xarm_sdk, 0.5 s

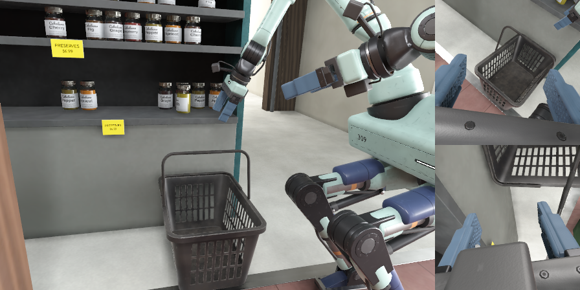R 339 -421 517, 38 -23 -90, -3 96 -26, 71. L 300 39 660, 49 -76 -44, -83 -56 5, 94. Camera 611 575 724, -25 -92 -30, -97 25 4
right.set_servo_cartesian([338.9, -420.8, 516.5, -163.6, 21.1, -172.1])
right.set_gripper_position(642)
left.set_servo_cartesian([300.4, 39.0, 660.3, 173.8, -63.8, -50.4])
left.set_gripper_position(850)

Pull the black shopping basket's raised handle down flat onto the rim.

right.set_servo_cartesian([387.2, -321.0, 460.5, -147.1, 11.4, -172.8])
left.set_servo_cartesian([300.4, 39.1, 660.2, 173.8, -63.8, -50.4])
